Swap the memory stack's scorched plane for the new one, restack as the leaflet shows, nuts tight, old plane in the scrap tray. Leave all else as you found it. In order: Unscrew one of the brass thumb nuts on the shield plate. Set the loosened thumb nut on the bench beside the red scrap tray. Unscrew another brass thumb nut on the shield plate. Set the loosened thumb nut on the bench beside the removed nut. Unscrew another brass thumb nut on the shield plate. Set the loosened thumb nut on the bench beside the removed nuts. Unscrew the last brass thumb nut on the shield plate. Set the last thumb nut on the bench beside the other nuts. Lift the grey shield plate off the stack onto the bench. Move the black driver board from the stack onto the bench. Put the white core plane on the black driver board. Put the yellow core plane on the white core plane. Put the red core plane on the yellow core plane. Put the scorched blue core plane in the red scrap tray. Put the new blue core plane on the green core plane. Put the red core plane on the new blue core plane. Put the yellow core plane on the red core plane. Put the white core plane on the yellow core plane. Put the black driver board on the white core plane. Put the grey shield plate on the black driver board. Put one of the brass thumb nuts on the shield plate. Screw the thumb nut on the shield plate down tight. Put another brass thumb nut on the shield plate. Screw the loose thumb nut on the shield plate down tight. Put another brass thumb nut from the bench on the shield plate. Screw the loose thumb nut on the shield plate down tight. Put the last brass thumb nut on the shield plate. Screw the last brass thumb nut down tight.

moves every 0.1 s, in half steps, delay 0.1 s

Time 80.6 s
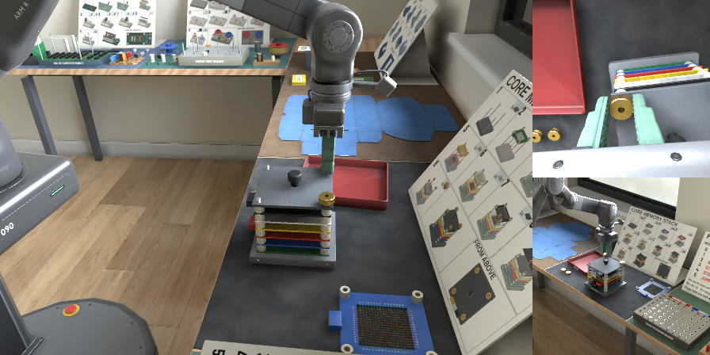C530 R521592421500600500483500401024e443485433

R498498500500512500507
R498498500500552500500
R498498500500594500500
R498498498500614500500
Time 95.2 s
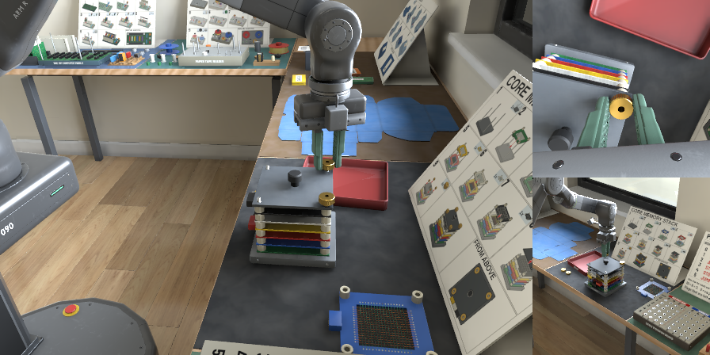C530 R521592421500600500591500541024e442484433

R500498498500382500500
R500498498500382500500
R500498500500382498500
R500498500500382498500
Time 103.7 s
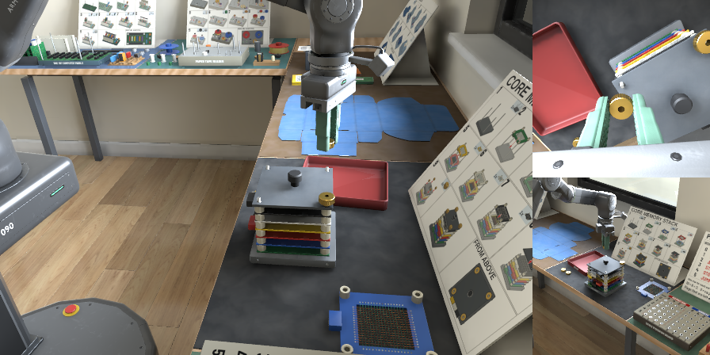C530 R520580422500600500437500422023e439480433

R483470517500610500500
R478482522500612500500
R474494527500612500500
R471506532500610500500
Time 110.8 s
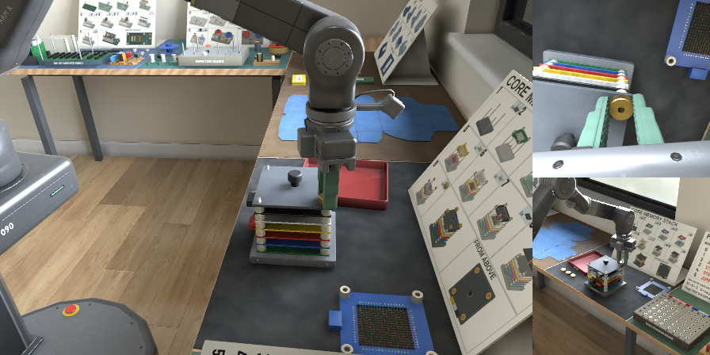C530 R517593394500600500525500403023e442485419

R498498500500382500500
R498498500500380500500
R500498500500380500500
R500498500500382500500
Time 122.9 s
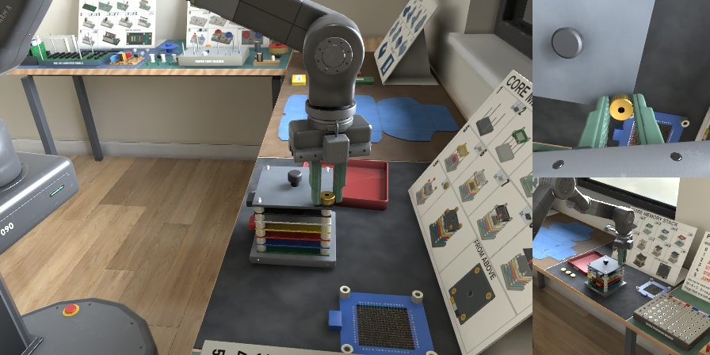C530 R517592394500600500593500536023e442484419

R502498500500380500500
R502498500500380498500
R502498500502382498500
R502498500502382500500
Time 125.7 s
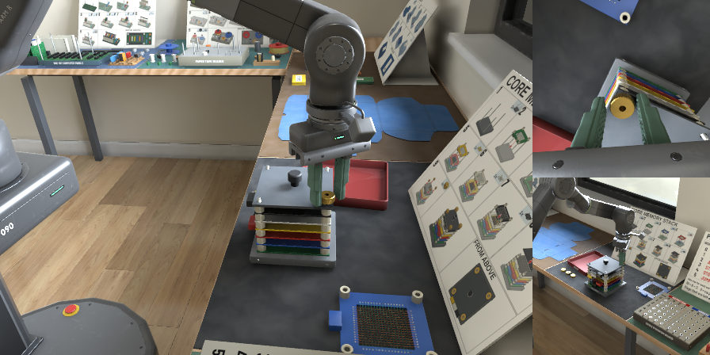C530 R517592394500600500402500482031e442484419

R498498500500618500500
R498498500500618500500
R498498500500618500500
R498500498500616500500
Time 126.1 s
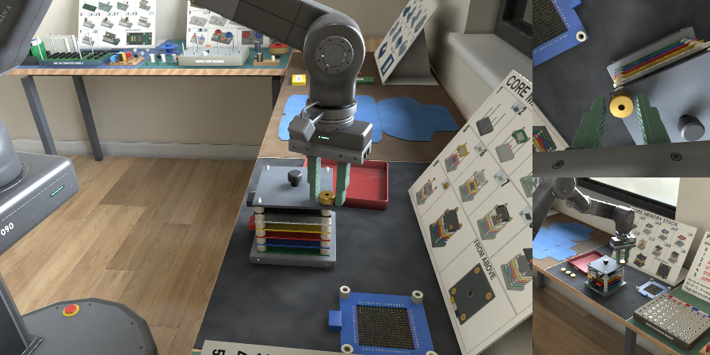C530 R517592394500600500424500565031e442484419

R498500498500616500500
R498498500500618500500
R498498500500618500500
R498498500500618500500
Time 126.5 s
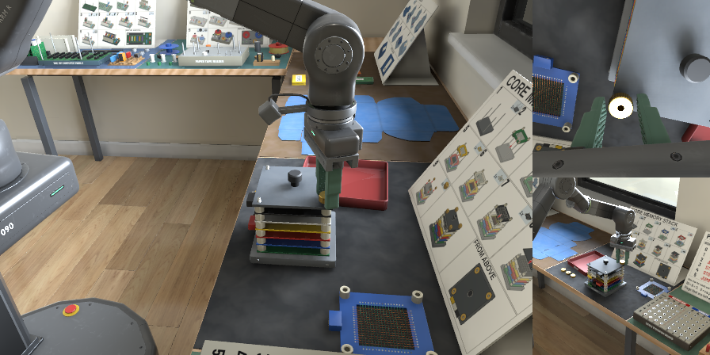C530 R517592394500600500492500600031e442484419

R498498500500618500500
R498498500500618500500
R498498500500616500500
R498500500500616500500
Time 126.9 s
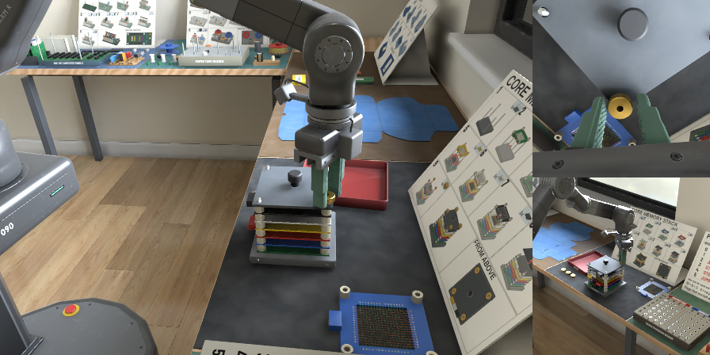C530 R517592394500600500579500561031e442484419

R498500500500618500500
R498498498500618500500
R498498498500618500500
R500498500500618500500
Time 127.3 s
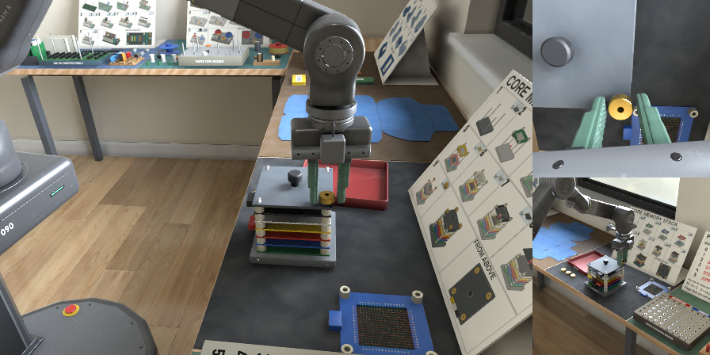C530 R517592394500600500597500476031e442484419

R500498500500618500500
R498498500500610498483
R496498501500570498500
R498498500500518500500
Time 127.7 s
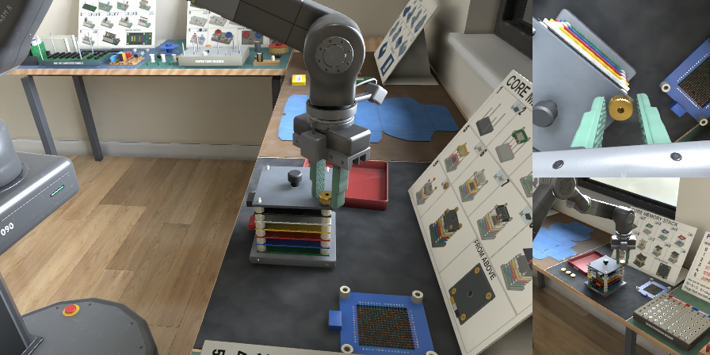C530 R517592394500600500555500417027e442484419

R498498500500456500500
R498498500500406500500
R498498500500386500500
R500498500500382500500
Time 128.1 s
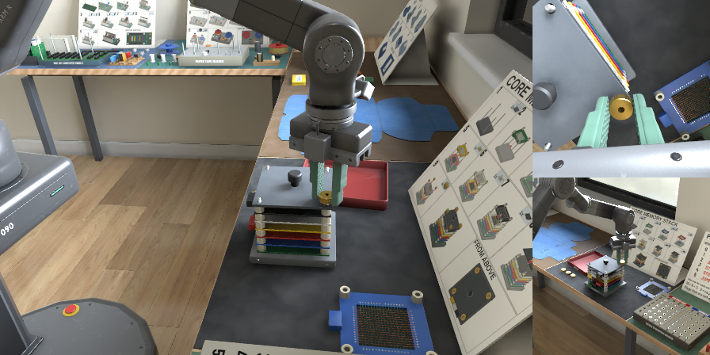C530 R517592394500600500591500459024e442484419

R500498500500382500500
R500498500500382500500
R500498500500380500500
R500498500500380500500
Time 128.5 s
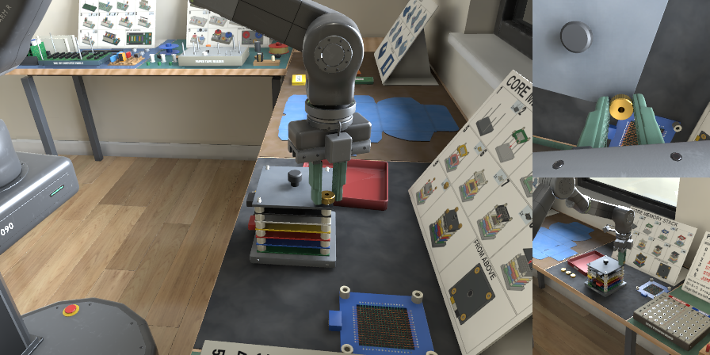C530 R517592394500600500589500546024e442484419

R502498500500382500500
R502498500500382500500
R502498500500382500500
R502498500502382498500
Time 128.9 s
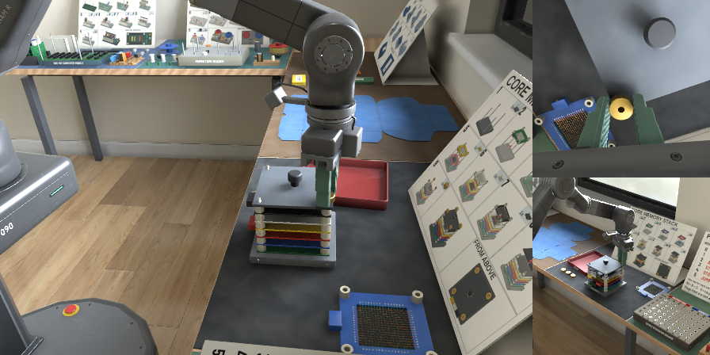C530 R517592394499600500519500598024e442484419

R502498500502382498500
R500498502500380498500
R500498502500380498500
R500498502500382500500
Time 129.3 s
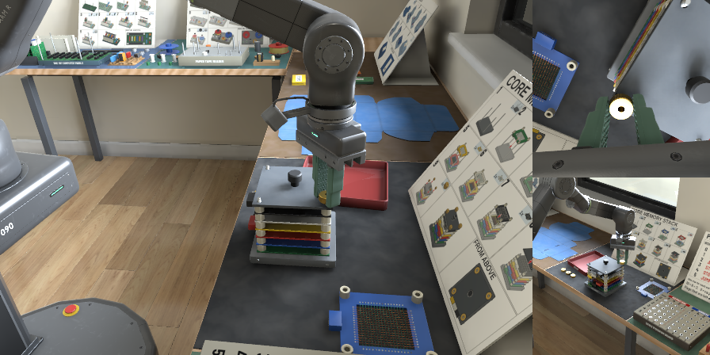C530 R517592394500600500435500576023e442484419

R500498502500382500500
R500498502502382500500
R500498502502382500500
R500498502502382500500
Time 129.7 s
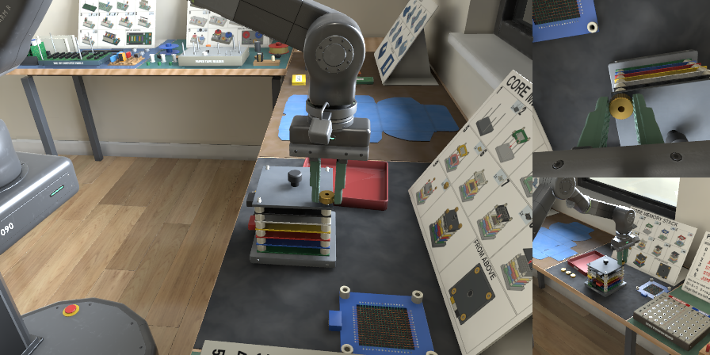C530 R517592394499600500400499497023e442484419

R500498502500380500500
R500498502500380498500
R500498502502382500500
R500498502502390500500
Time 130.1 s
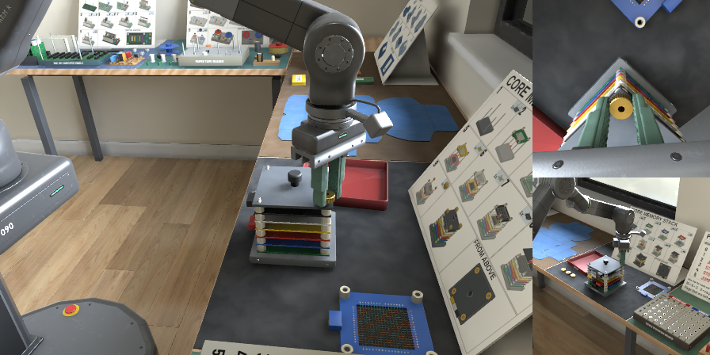C530 R517592394499600500440499420023e442485419

R500498502502432498500
R500498502500476498500
hold
hold
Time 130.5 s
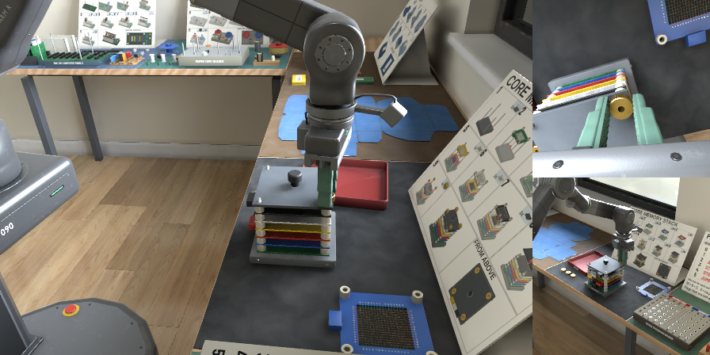C530 R517592394500600500468499405023e442484419

R498498500500500500500
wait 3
R498498500500504500510
R500498502500514500508
R500498502500552500500
R500498502500594500500
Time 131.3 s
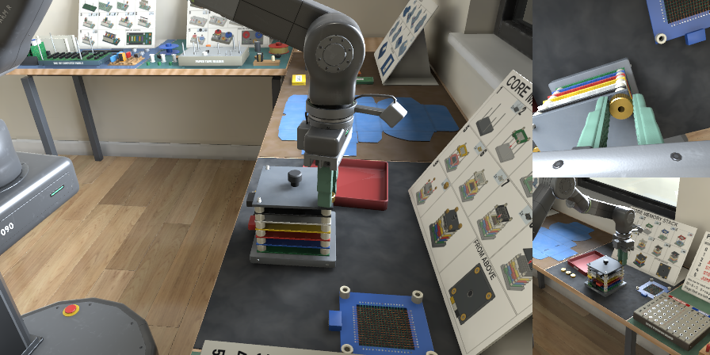C530 R517592394499600500463499407025e442484419

R498500498500614500500
R496498499500618500500
R496498501500618500500
R498498500500618500500
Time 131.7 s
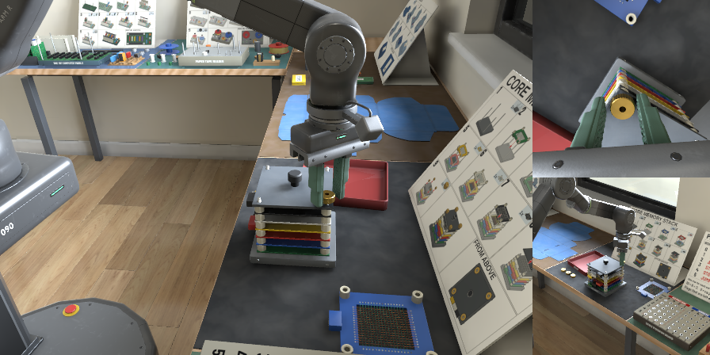C530 R517592394499600500408500460031e442484419

R500498500500618500500
R498498498500618500500
R498498500498616500500
R498498500498616500500
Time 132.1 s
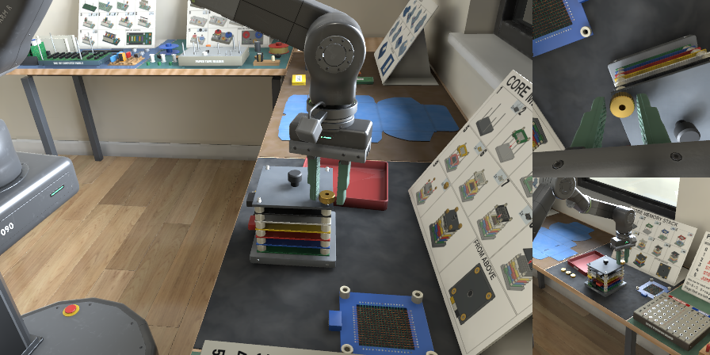C530 R517592394500600500417500556031e442484419

R498500500500618500500
R498500498500618500500
R498498500500618500500
R498498500500618500500
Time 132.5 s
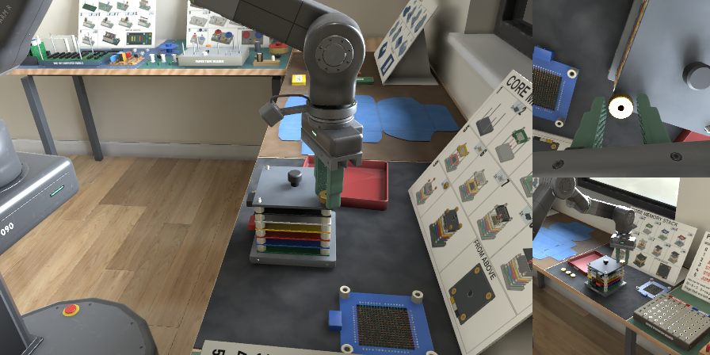C530 R517592394500600500492500600031e442484419

R498498500500618500500
R498498500500618500500
R498498500500616500500
R498498500500616498500
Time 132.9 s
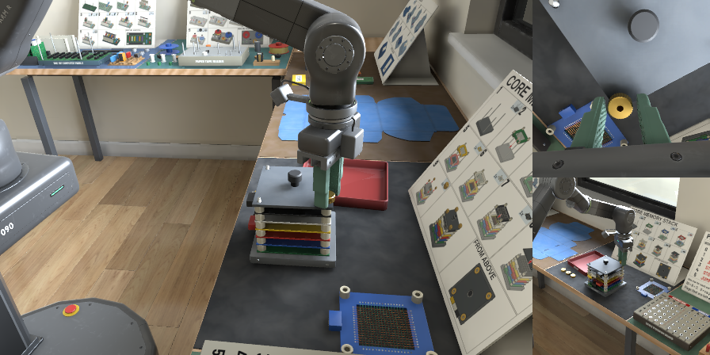C530 R517592394500600500572500569031e442484419

R498498498500618498500
R498498500500618500500
R498500500500618500500
R498500500500618500500
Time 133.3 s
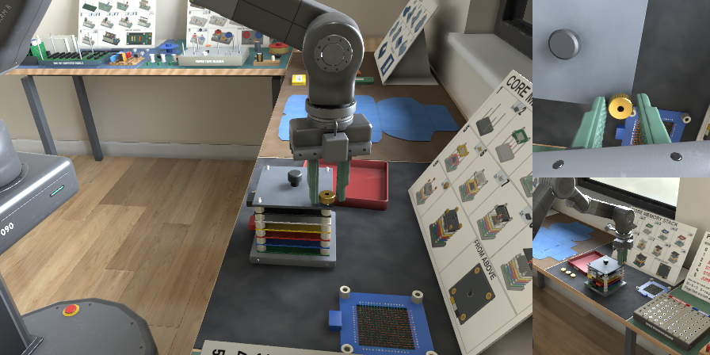C530 R517592394500600500599500487031e442484419

R498498498500618500500
R498498498500610500483
R498498500500570500500
R498498500500518500500
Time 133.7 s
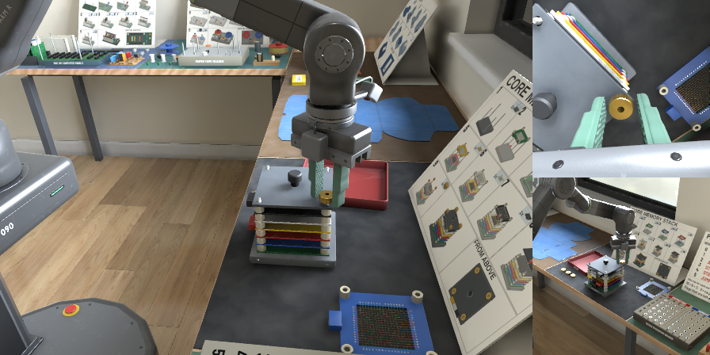C530 R517592394500600500563500422031e442484419

R500498500500456498500
R500498500500406498500
R500498500500386500500
R500498500500382500500
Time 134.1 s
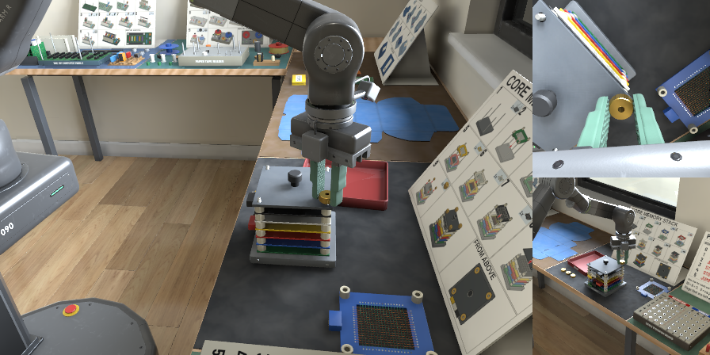C530 R517592394500600500586500449024e442484419

R500498500500382500500
R500498500500382500500
R500498500500380500500
R500498500500380500500
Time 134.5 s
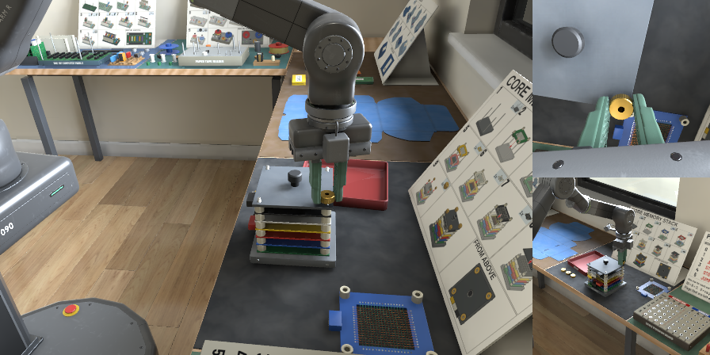C530 R517592394500600500594500535023e442484419

R500498500502382500500
R500498500502382500500
R500498500500380498500
R500498500500380498500
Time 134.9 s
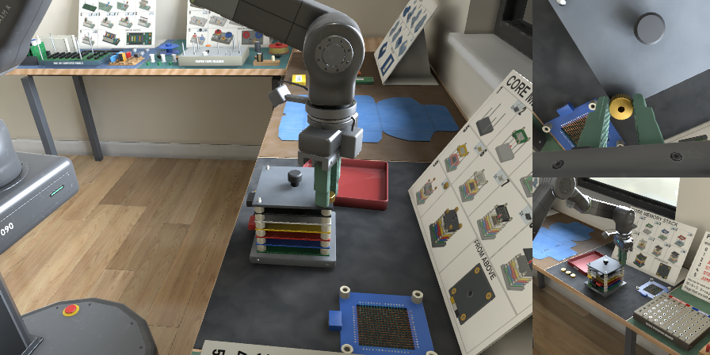C530 R517592394499600500530500595023e442484419

R500498500500382500500
R500498502500382500500
R500498502500382498500
R500498502502380498500
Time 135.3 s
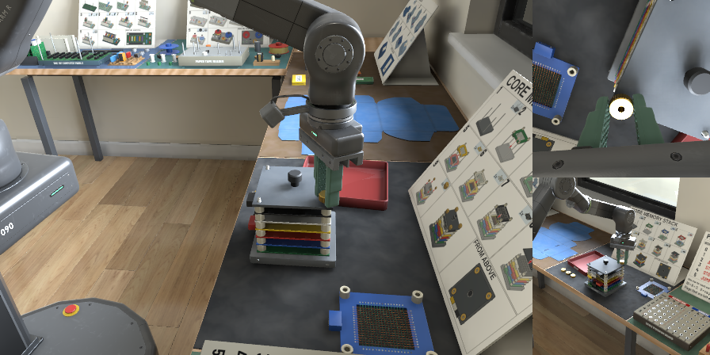C530 R517592394499600500444500583023e442484419

R500498502502380500500
R500498502500382500500
R500498502500382500500
R500498500500382500500
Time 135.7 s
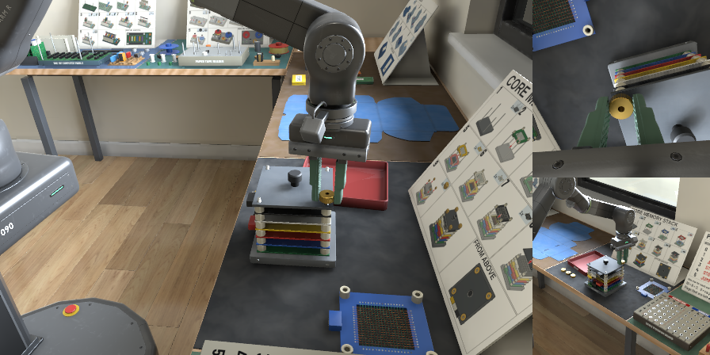C530 R517592394499600500402499519023e442484419

R500496500502382498500
R500496500502380498500
R500494500500380500500
R498496502500390500500
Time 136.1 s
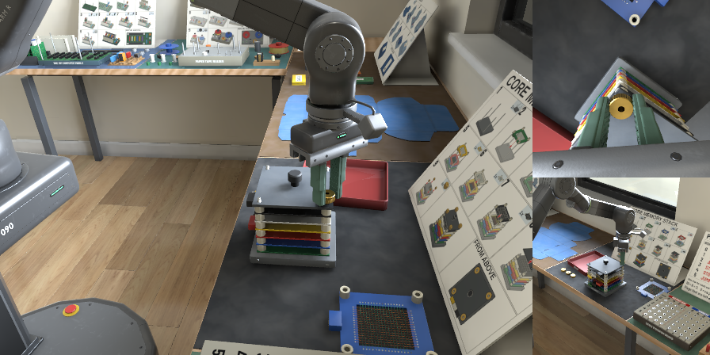C530 R517591394500600500432500427023e442484419

R498496502500432498500
R500496500500476498500
hold
hold
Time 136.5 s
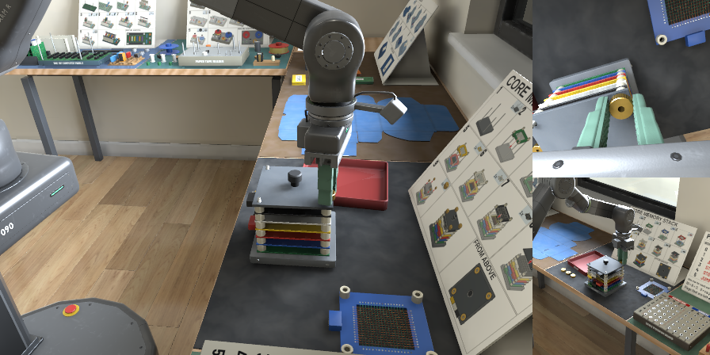C530 R517591394500600499467499405023e442484419

hold
hold
R496488501
R496478501500506500500
R498464500500526500500
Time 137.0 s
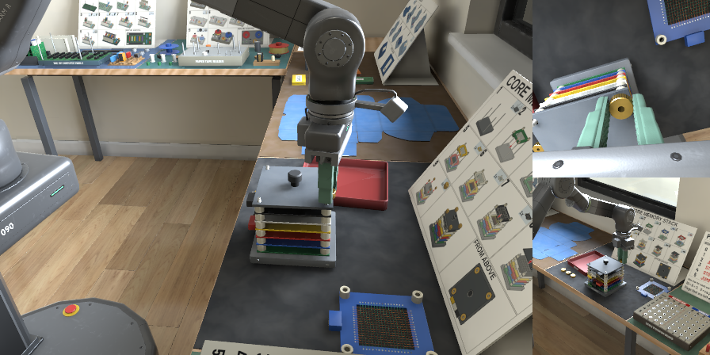C530 R517589394500600499466499406023e441483419

R498452502500550500500
R496438509500578500500
R490432514500598500500
R488438523500606500500
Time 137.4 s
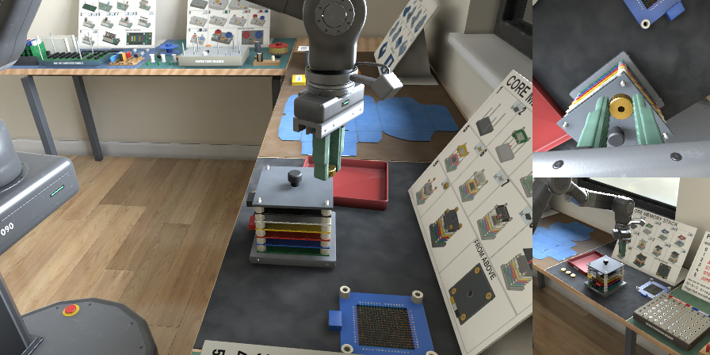C530 R517576396500600500422500438023e436477420

R483452530500608500500
R481468538500608500500
R477482543500610500500
R473498552500610500500
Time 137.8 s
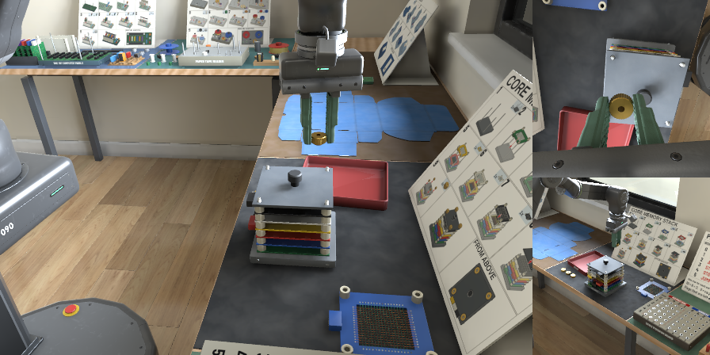C530 R513569404500600500401500515023e431472424

R470510558502608500500
R467524565502608500500
R464536572500610500500
R463546574500610502500
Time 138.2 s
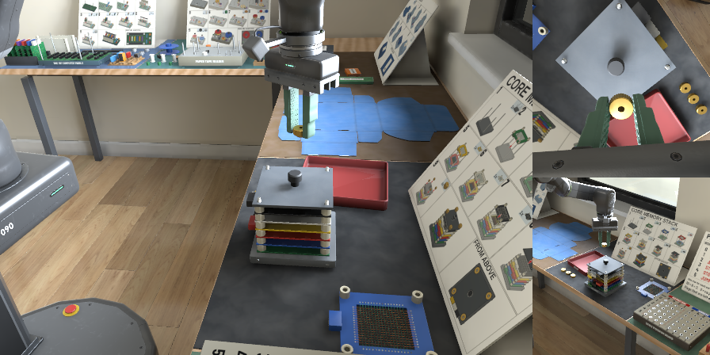C530 R506574418500600500444500583023e427468431

R464552572500610500500
R467558565500610500500
R468562559502608500500
R472568550502608500500
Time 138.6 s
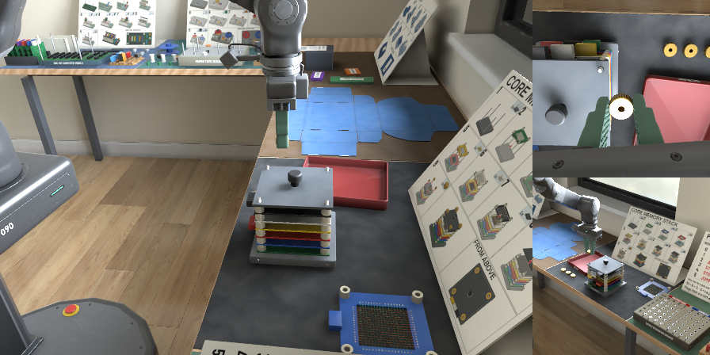C530 R500587433500600500523500597023e428470439

R477572543500610500500
R482576536500610500500
R483580530500608500500
R487584521500606500500
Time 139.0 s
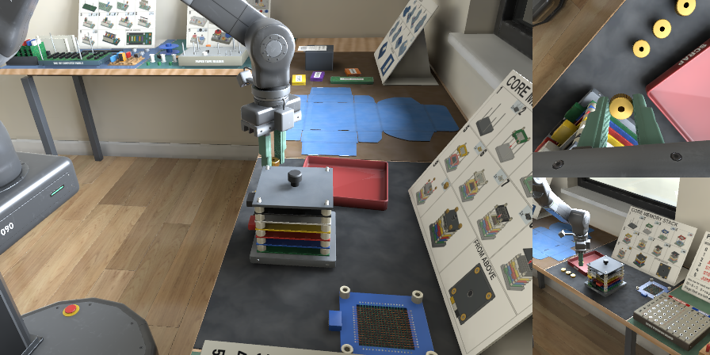C530 R496605441499600500587501549023e434477445

R490582514500602498500
R495566507500580498500
R496546503500554500500
R498530498500528500500
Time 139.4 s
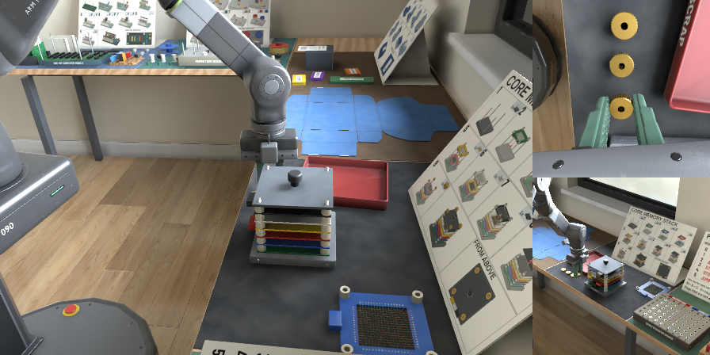C530 R495619444500600500600500494023e440484447

R498520498500510498512
R498510498
hold
hold
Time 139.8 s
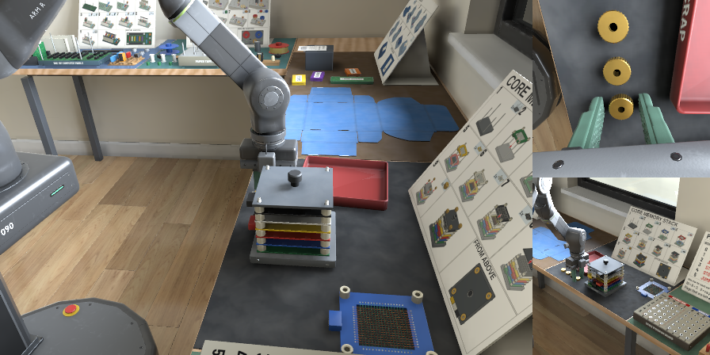C530 R495623444500600500599500486035e442487448

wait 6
R498480498
R499460496
R499430492500498500500
R502408487500494500500
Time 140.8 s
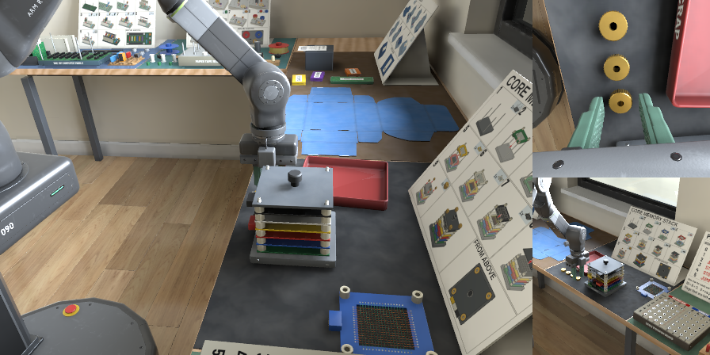C530 R495617443500600500599500486035e438482447

R506398477500486500500
R512400463500478500500
R517408446500468500500
R522420431500458500500
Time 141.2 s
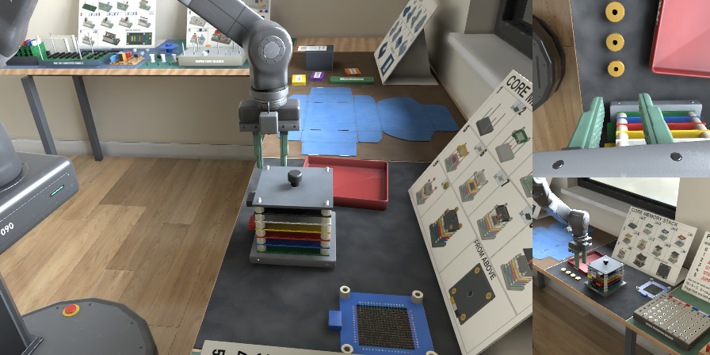C530 R497595437501600500600499499035e429471440

R526436418500450502500
R528452409500446502500
R529468411500446500500
R524482422500448500500
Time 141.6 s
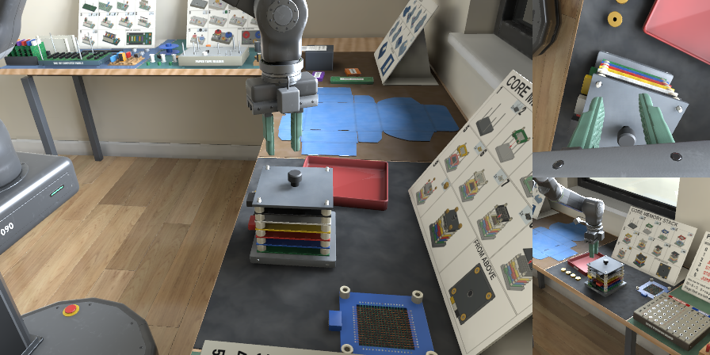C530 R503583418500600500593500537035e429470430

R515500448500460500500
R506514477500474498500
R501514494500486498500
hold
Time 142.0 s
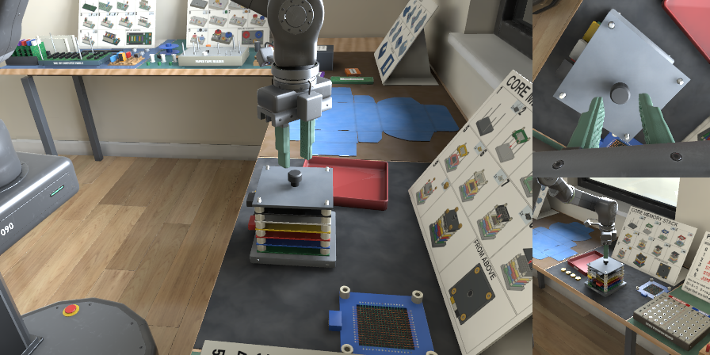C530 R506583409500600501581500559035e431472427

hold
hold
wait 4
R496514501
R496528503
